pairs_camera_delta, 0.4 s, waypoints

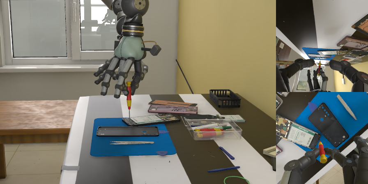R -25 -7 1124, -7 99 14, -59 7 -80, 6, tips 0 -13 144, 23 78 145, 0 11 146, -23 78 145. L -34 -39 1350, 3 85 -53, 100 -1 5, 29, tips 0 24 129, 23 -102 129, 0 -23 131, -23 -103 129. Base. Camera 1051, 0 -97 -22

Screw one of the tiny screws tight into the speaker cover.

R: position x=+0 y=+1 z=-3 rotation rx=-0.2 ry=-52.3 rz=-11.3 grip=-6 thumb thumb_x=+0 thumb_y=+19 thumb_z=-9 index index_x=+0 index_y=+0 index_z=+0 middle middle_x=+0 middle_y=-28 middle_z=-16 ring ring_x=+0 ring_y=+0 ring_z=+0 | L: position x=+0 y=+0 z=+0 rotation rx=+0.1 ry=+0.0 rz=+0.0 thumb thumb_x=+0 thumb_y=+0 thumb_z=+0 index index_x=+0 index_y=+1 index_z=+1 middle middle_x=+0 middle_y=+0 middle_z=+0 ring ring_x=+0 ring_y=+0 ring_z=+0 | base forward=+0 left=+0 turn_left=+0.0
